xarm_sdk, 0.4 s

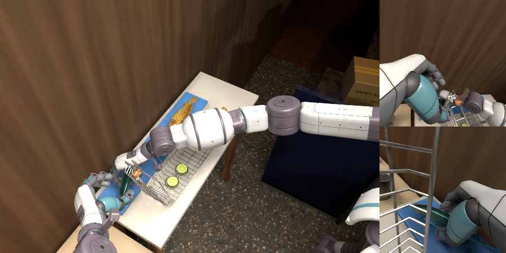R 840 403 42, -1 27 -96, 77 61 16, 23, tips 21 36 152, 33 81 154, 9 78 153. L 666 520 388, 14 -80 -59, -99 -16 -1, 58, tips 21 -19 153, 30 -97 154, 6 -97 154. Base. Camera 260 701 1167, 40 -47 -79, -75 -66 1
right.set_servo_cartesian([840.3, 403.0, 42.2, 170.7, -12.4, 130.5])
right.set_gripper_position(165)
right.move_thumb(21.4, 35.7, 151.8)
right.move_index(32.9, 80.7, 153.7)
right.move_middle(8.5, 77.6, 152.9)
left.set_servo_cartesian([666.4, 520.4, 388.2, -179.2, -53.8, -81.2])
left.set_gripper_position(415)
left.move_thumb(21.0, -18.8, 153.0)
left.move_index(29.7, -97.3, 154.3)
left.move_middle(6.0, -97.3, 154.4)
base.move(0.0, 0.0, 0.0)

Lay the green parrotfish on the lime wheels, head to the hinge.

right.set_servo_cartesian([834.4, 359.0, 82.9, 169.9, -11.9, 124.1])
right.set_gripper_position(56)
right.move_thumb(21.7, 45.0, 150.2)
right.move_index(32.9, 75.6, 152.9)
right.move_middle(9.0, 71.6, 151.6)
left.set_servo_cartesian([666.1, 520.2, 388.8, -179.1, -53.8, -81.2])
left.move_thumb(20.9, -18.8, 153.1)
left.move_index(29.7, -96.5, 154.7)
left.move_middle(6.0, -97.1, 154.3)
base.move(0.1, 0.0, 0.0)
